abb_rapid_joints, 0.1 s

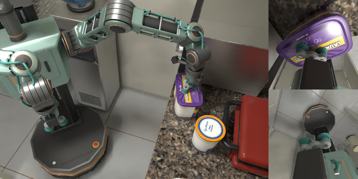R joints 141 -1 67 90 65 -51 2, 457 29 185, 0 0 -100, 0 -100 0, 40. L joints 137 12 -58 82 -52 -50 6, 486 576 121, 1 0 -100, 26 -96 1, 0. Torso joints 609. Camera 924 106 863, -56 27 -78, 44 90 0
T_ROB_R: MoveAbsJ [140.8,-1.5,67.1,90.0,65.3,-50.8,2.3], vmax, fine, tool0;
T_ROB_R: g_MoveTo 40.0;
T_ROB_L: MoveAbsJ [136.8,12.4,-57.8,82.5,-51.8,-50.2,6.3], vmax, fine, tool0;
T_ROB_L: g_MoveTo 0.0;
Set_torso [609.1];

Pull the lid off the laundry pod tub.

T_ROB_R: MoveAbsJ [140.8,-1.6,67.0,89.8,65.3,-50.9,2.2], vmax, fine, tool0;
T_ROB_L: MoveAbsJ [136.8,12.4,-57.8,82.7,-51.7,-50.0,6.3], vmax, fine, tool0;
